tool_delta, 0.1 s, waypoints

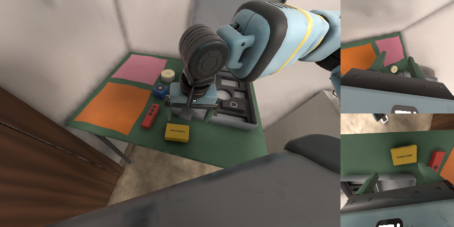R 56 317 212, 0 100 1, -100 0 6, 110. L -245 20 466, -7 78 62, 67 -42 61, 59. Base. Camera 417, 0 81 58, 100 0 0

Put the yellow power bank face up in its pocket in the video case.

R514526521500500505500 L500500500501499500500 B500500500
